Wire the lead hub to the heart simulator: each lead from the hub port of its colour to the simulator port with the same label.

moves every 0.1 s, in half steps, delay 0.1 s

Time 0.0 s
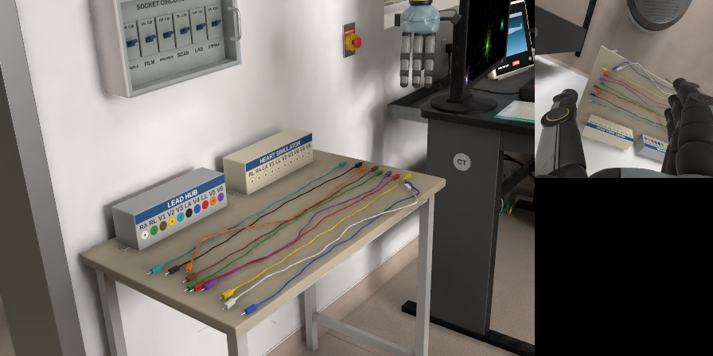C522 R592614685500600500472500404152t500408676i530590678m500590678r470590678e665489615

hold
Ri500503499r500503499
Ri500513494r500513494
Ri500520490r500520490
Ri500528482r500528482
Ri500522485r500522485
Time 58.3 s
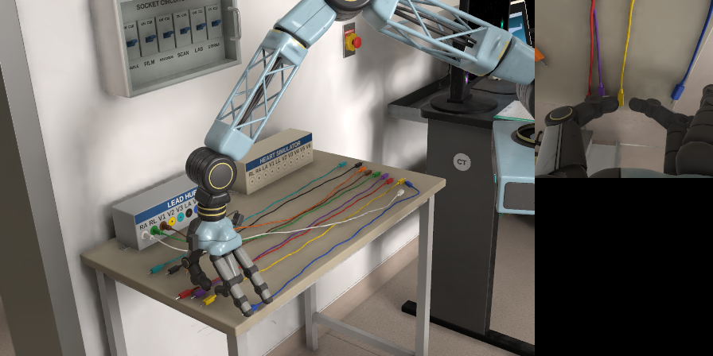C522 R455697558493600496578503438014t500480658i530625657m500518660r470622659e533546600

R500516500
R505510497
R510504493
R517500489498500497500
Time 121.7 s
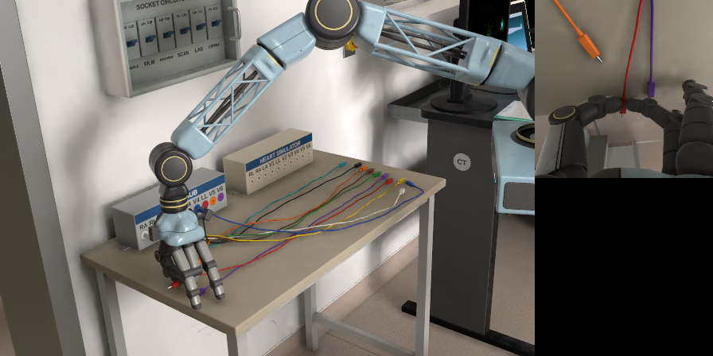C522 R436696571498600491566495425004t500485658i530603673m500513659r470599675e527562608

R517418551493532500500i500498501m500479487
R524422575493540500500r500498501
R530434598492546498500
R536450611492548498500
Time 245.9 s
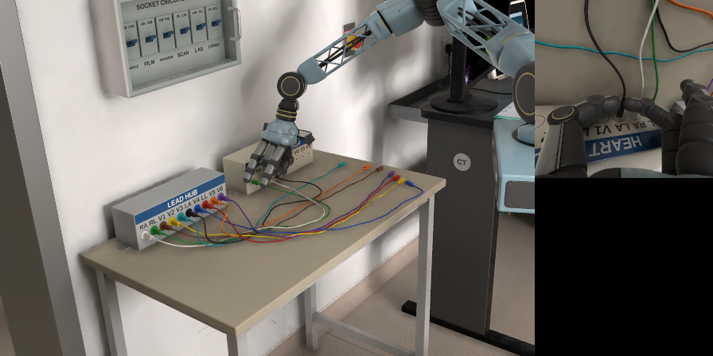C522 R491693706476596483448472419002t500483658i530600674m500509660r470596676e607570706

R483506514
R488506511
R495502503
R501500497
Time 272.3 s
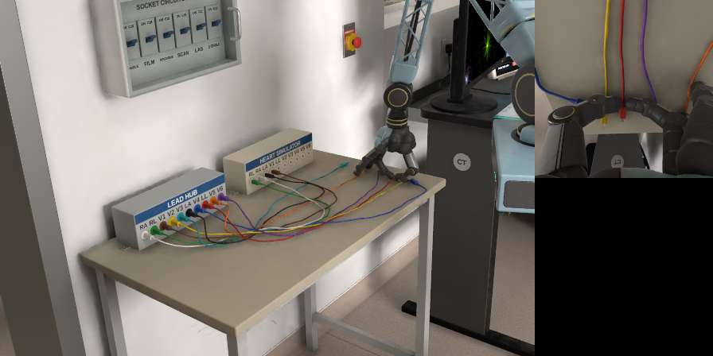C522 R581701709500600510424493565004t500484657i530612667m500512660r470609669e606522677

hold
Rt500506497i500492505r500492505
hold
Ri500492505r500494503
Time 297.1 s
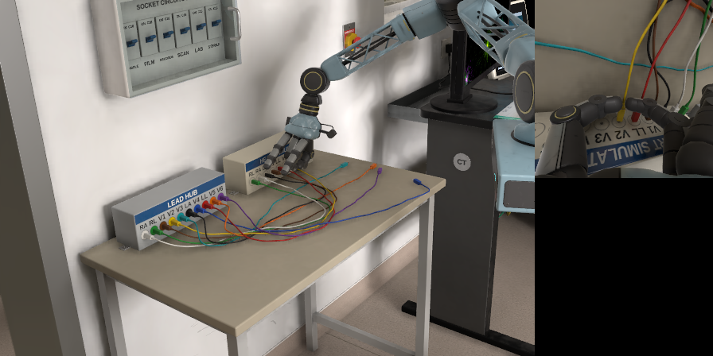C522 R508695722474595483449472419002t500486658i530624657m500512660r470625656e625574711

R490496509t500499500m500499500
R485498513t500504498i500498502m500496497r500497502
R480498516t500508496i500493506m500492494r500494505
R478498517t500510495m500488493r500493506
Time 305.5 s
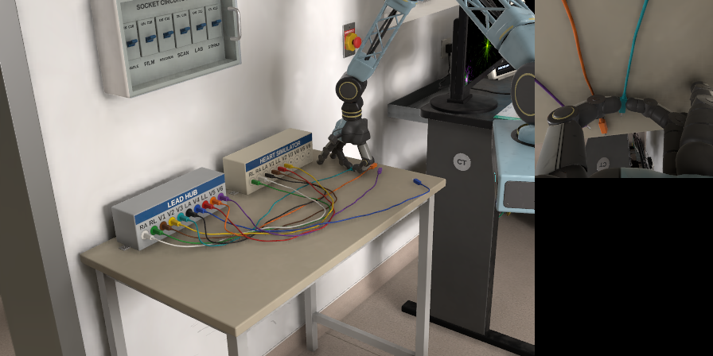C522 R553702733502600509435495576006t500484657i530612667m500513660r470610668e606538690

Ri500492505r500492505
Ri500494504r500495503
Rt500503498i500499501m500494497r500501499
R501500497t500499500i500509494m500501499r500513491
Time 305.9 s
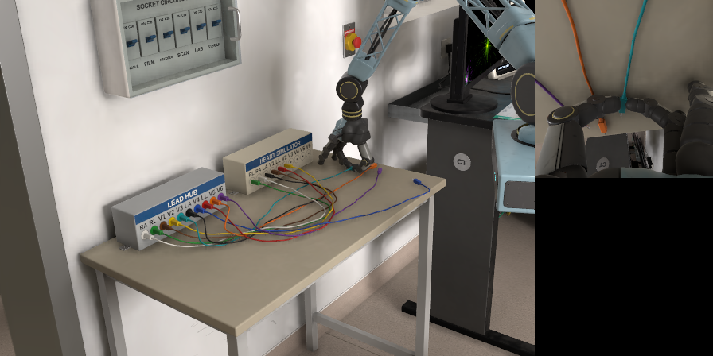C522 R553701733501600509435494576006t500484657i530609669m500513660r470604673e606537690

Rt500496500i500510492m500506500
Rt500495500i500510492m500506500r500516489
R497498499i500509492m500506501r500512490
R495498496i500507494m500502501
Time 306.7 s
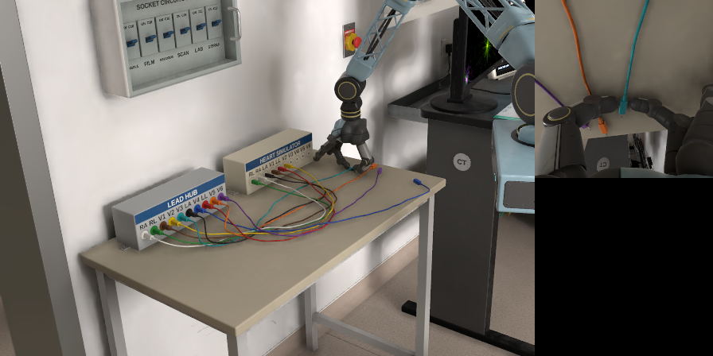C522 R552701733502600509435495576017t500479657i530624657m500519660r470624657e605537690

Rt500502501m500498500
Rt500505500m500495500
Rm500495500
Rt500504500m500495500
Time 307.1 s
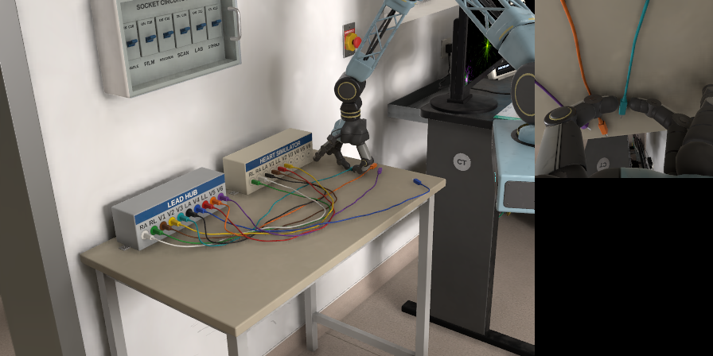C522 R552702733502600509435495576014t500480658i530624657m500518660r470625657e605537690

Rt500504500m500494500
Rt500500499m500497499r500500501
Rt500503498i500496503m500493496r500497503
Rt500505497i500493506m500490494r500493506
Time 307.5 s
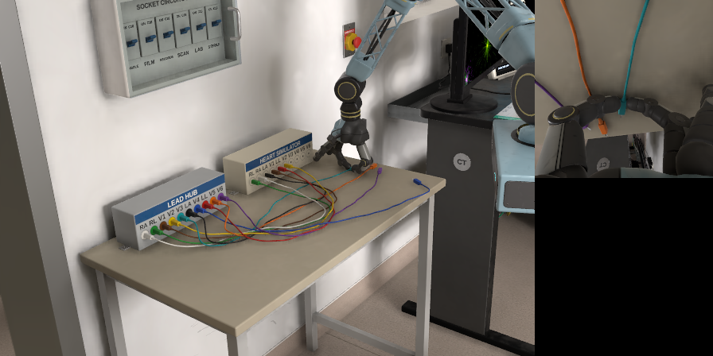C522 R552701733502600509435495576007t500483658i530624657m500514661r470625656e606537690

Ri500492506m500490494r500493506
Ri500492506r500492506
Rt500506497i500492506r500492506
Ri500492505r500492506
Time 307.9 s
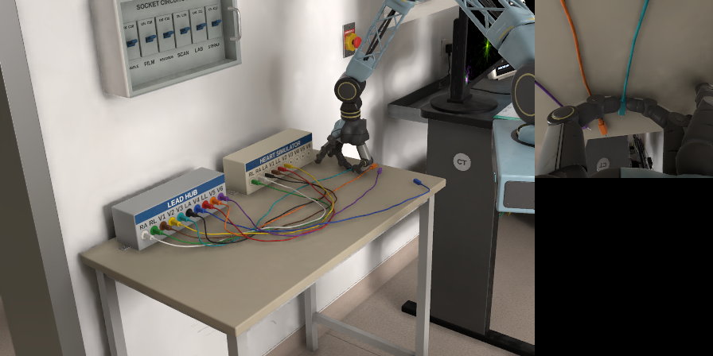C522 R552702733502600509435495576006t500483657i530615664m500512660r470617664e605538690

Ri500492505r500492505
Ri500492505r500492505
R502496499t500509496i500492505m500485492r500492505
R501490497t500513493m500479487r500492505
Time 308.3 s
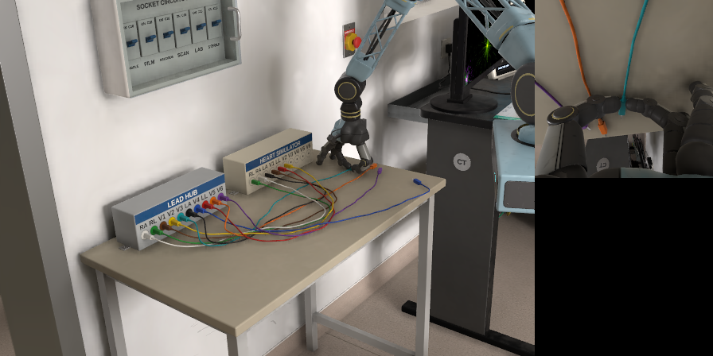C522 R552701733502600509435494576006t500483657i530610668m500512660r470608669e606537690

R501478497498494501500i500492505r500492504
R499464496498488501500t500513492i500492504m500478486
R499452491499474503500i500492504r500496502
R495448479502456506500i500493503r500496502e557468495
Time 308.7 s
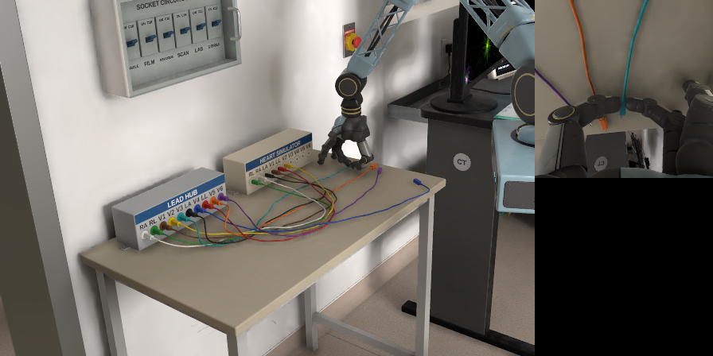C522 R552696732500600508431494572004t500484657i530600673m500512660r470598675e610533688

R492454470500442507500e565474500
R485462464501438509500e563484504
R472474461499438510500e550498510
R460486462499438510500e544512519
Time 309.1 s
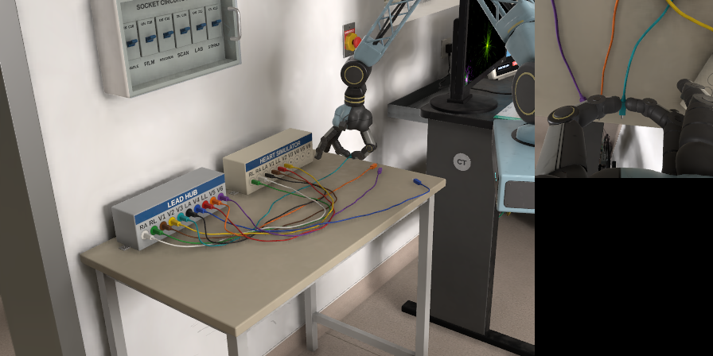C522 R550688727493599508411490545004t500484657i530595675m500512660r470595676e619529688

R452494472499438510500e536530529
R448504480501436509500e533546538
R444506489501438509500
R445510496499438510500
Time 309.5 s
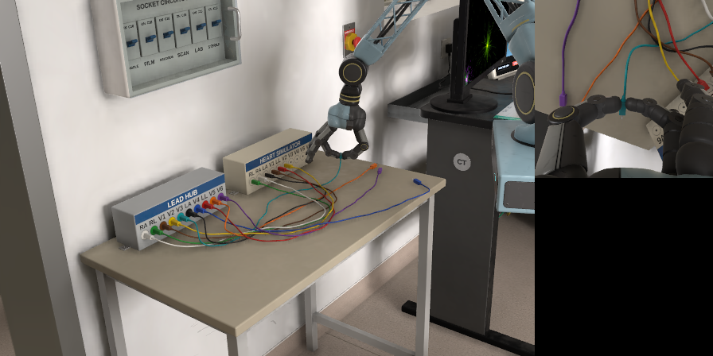C522 R541687720484599503401484503004t500484657i530595676m500512660r470595676e626534693

R442512503499438510500
R443514509499438510500
R444514514501438509500
R446514517502438511500e516598545
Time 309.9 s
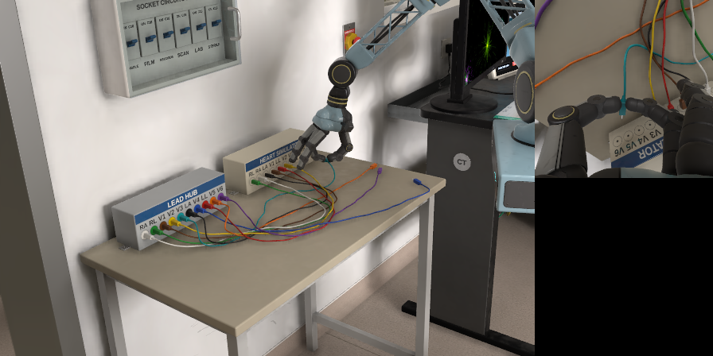C522 R529689720479598495411479461004t500484657i530595676m500512660r470595676e631548702

R447516521502438511500
R451518524499442510500
R456518525500454507500
R466516521501474504500
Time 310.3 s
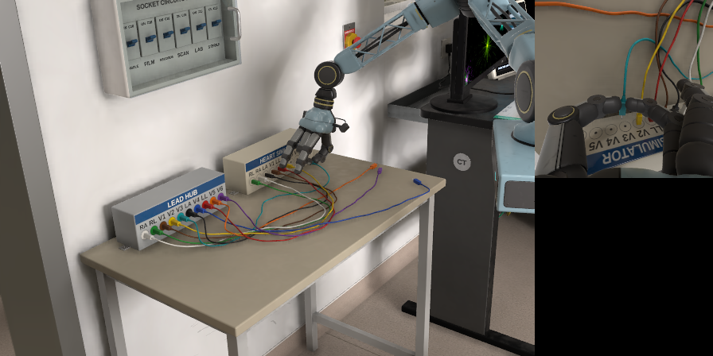C522 R518692725477596484440473425004t500484657i530595676m500512660r470595676e631572711

R477508516
R487504509501498502500
R493500504
R498500504
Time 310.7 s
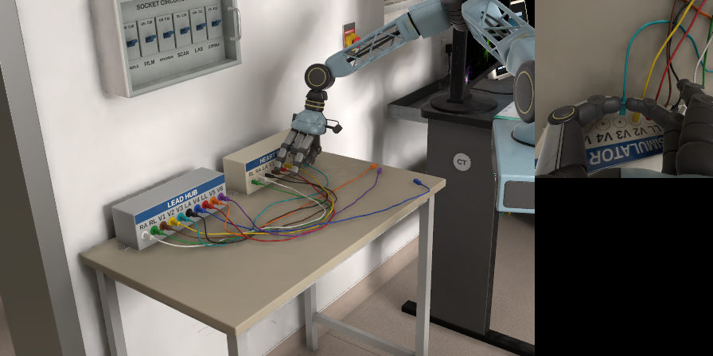C522 R513694727477596482447472420004t500484657i530595676m500512660r470595676e629575712

hold
hold
hold
hold
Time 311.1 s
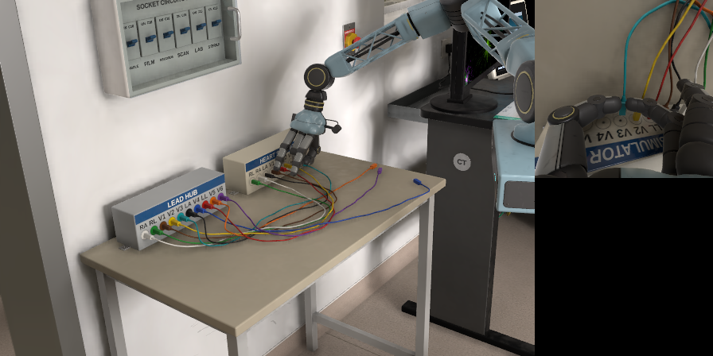C522 R513694728477596483447472420004t500484657i530595676m500512660r470595676e628575712

R500500500500502500500
R499500503499502498500
R497500507499502498500
R493500507
R491500508
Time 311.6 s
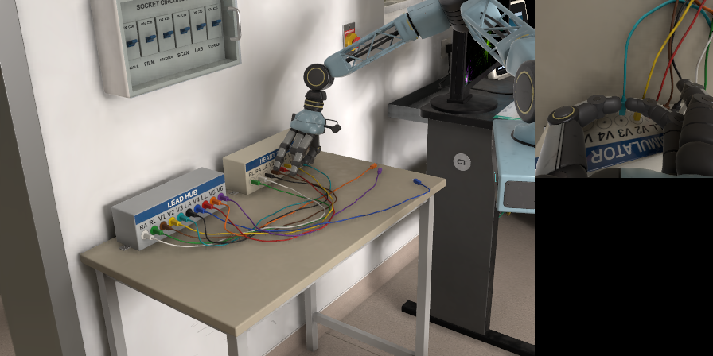C522 R513694729477596482445472421004t500484657i530595676m500512660r470595676e627576712

R490500507
R490500507
R490500507
R488500508
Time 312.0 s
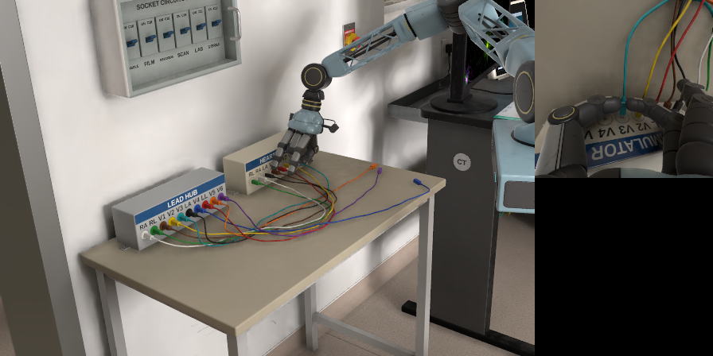C522 R511694730477596482445472421004t500484657i530595676m500512659r470595676e626577712

R490500507
hold
hold
Rt500508496m500486492
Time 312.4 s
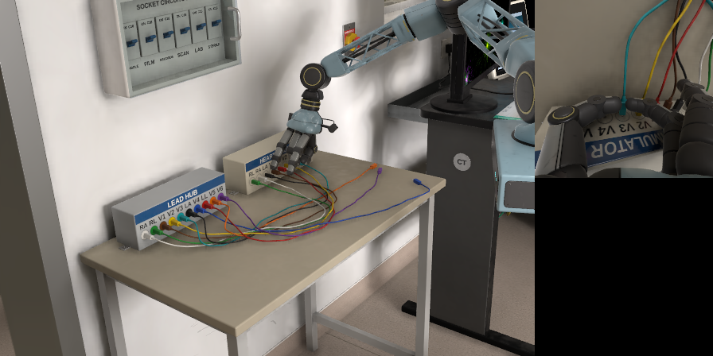C522 R511694730477596482446472420004t500484657i530595676m500512659r470595676e626577712

R495500503t500501499m500497499
R498500501t500499500m500500501
R499500498m500501500
R501500497t500499500
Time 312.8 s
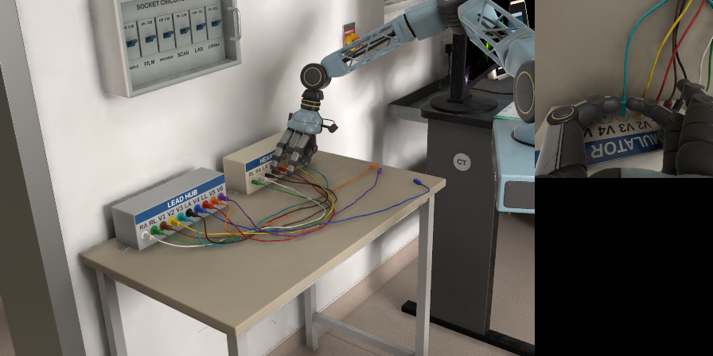C522 R511694730477596483446473420007t500483657i530595676m500514660r470595676e626577712

R502500496t500499500m500500499
R505502489t500496500i500502499m500503499r500503499
R507502486t500498499m500501499e510498501
R509502484502498503500t500499500r500502499
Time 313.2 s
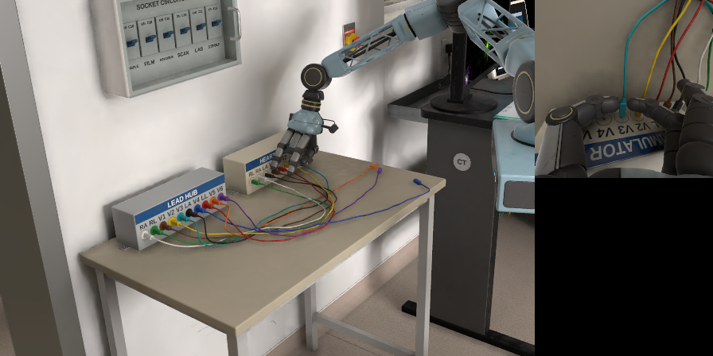C522 R511695729477596483446472421011t500481657i530596675m500515660r470596676e626576712

R508498490503494505500t500502501i500529482m500499501r500528481
R506500494t500505501m500496501
R502500499501498502500t500505501
Rt500505500m500495500
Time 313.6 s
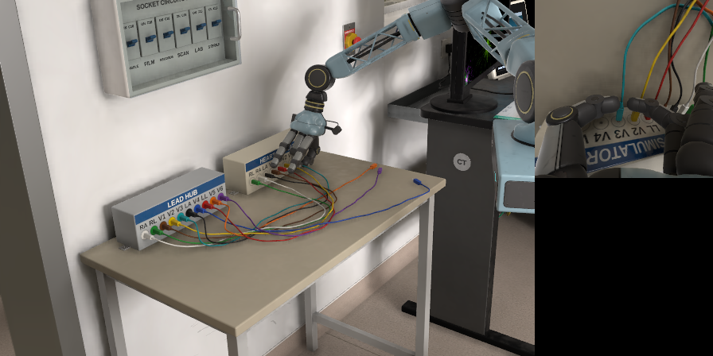C522 R512695727475595483448473419006t500483658i530623659m500513660r470622659e629576712

R499498503t500499500m500495500
R497496502m500495500
R493494504t500501499i500499501m500498498r500499501
R490496507t500506498i500496504m500494496r500494505
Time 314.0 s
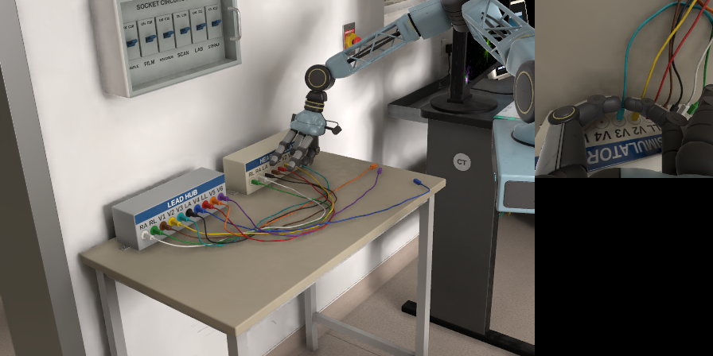C522 R512694728475595483448473419002t500483658i530625657m500509660r470625657e629576712

R486496512t500508496i500493506m500491494r500493506
R480498516t500508496i500491507r500493506
R478498517t500507496i500491507m500491495r500492506
R478496517t500507496m500490494r500492506
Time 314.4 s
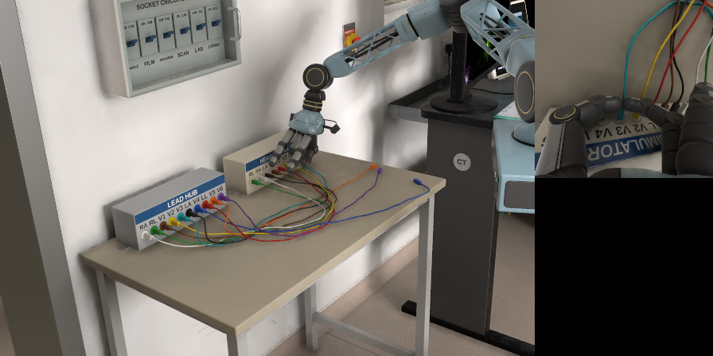C522 R511694729476596483448472419000t500486657i530612667m500508659r470617664e627577712

R478494517t500508496i500498501m500489494r500492506
R485496510m500488494r500492505
R495498503i500500499r500493505
R497498499
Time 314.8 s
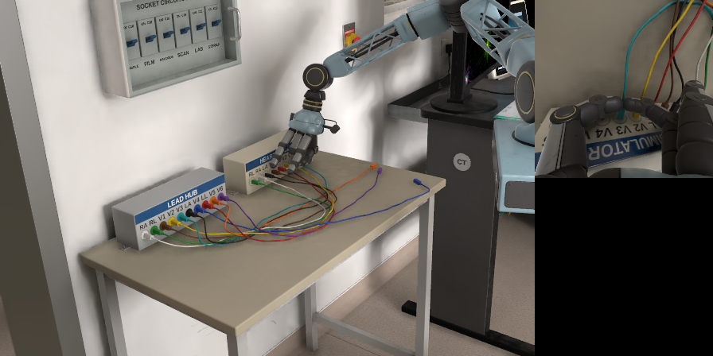C522 R511694729475595484448473419000t500486658i530605672m500508659r470607671e628576712

R499500498t500508495i500503498m500488493r500496502
Rm500488493r500501499
hold
Rt500509495r500498501
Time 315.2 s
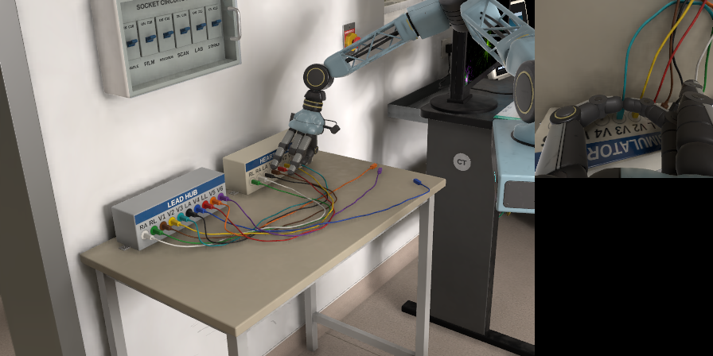C522 R511694729475595484448473419000t500486658i530604673m500508659r470605672e628576712

hold
hold
R499498498t500507496i500505496m500490494r500500499
R502498499t500502498i500510493m500498497r500510493
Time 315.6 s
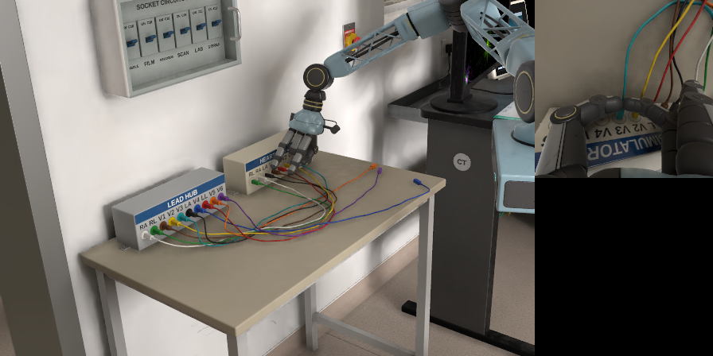C522 R511694729475595484448473419000t500486658i530604673m500508659r470602673e628576712

R505490497t500496500i500518487m500507500r500515490
R509482496t500493501i500516488m500510501r500516489
R519472492t500493501m500511502r500514489e522480497
R528468488500502500500t500495500m500506501r500510492e531472496
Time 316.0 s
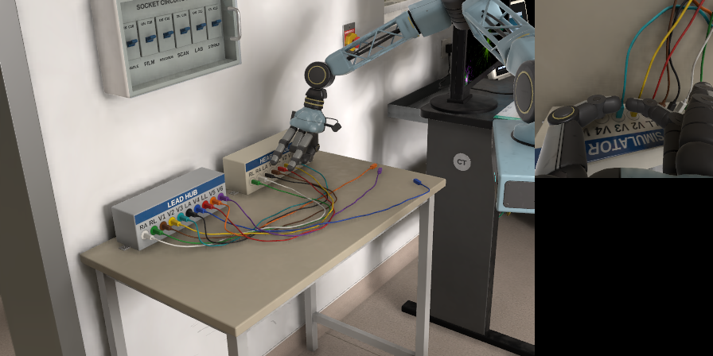C522 R513692728475595484448473419008t500483658i530616664m500514659r470617663e629574712

R544468480501508497500i500505496e539454490
R560468474502514496500t500500499e547436483
R581474467503518493500i500505496e551424475
R598480463504522492500i500505496e554416469
